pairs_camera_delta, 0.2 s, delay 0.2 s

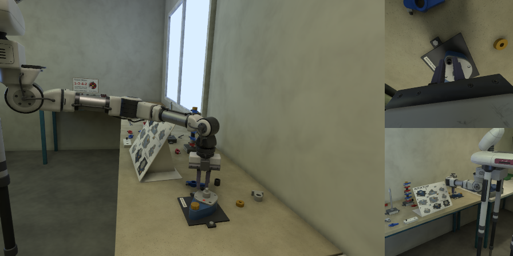R 37 213 844, -7 97 22, 100 8 0, 19. Base. Camera 456, 7 -97 -22

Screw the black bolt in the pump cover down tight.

position x=+0 y=-1 z=+0 rotation rx=+1.4 ry=-24.1 rz=-5.6 | base forward=+0 left=+0 turn_left=+0.0
